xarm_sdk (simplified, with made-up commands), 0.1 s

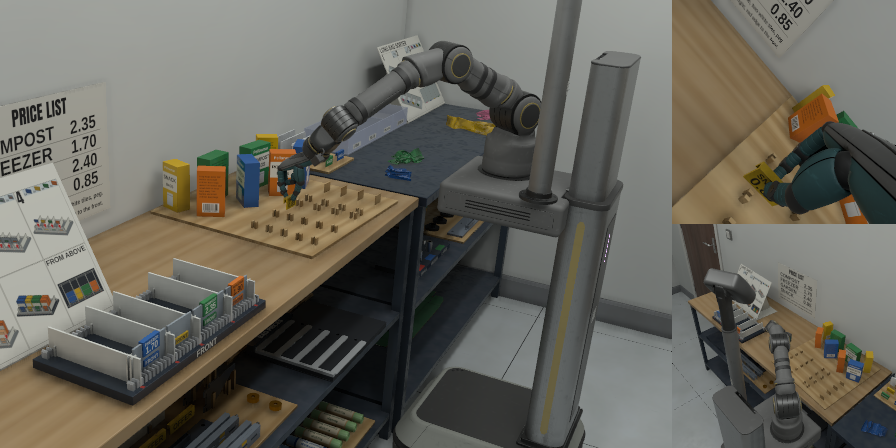R 441 449 122, 2 -3 -100, 100 1 1, 0, tips 13 31 104, 14 49 105, 6 38 52. Base. Camera -431 2013 757, 40 -84 -36, -89 -45 6
arm.set_servo_cartesian([440.6, 448.9, 122.0, 179.1, 1.6, 90.7])
arm.set_gripper_position(0)
arm.move_thumb(13.2, 31.2, 104.2)
arm.move_index(13.6, 48.8, 105.0)
arm.move_middle(5.6, 37.9, 52.5)
base.move(0.0, 0.0, 0.0)

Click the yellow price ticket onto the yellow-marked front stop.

arm.set_servo_cartesian([440.5, 449.1, 121.9, 179.0, 1.6, 90.6])
arm.set_gripper_position(1)
arm.move_thumb(13.8, 38.8, 101.8)
arm.move_index(14.6, 41.7, 102.7)
arm.move_middle(5.6, 37.9, 52.4)
base.move(-10.2, 57.4, 0.0)
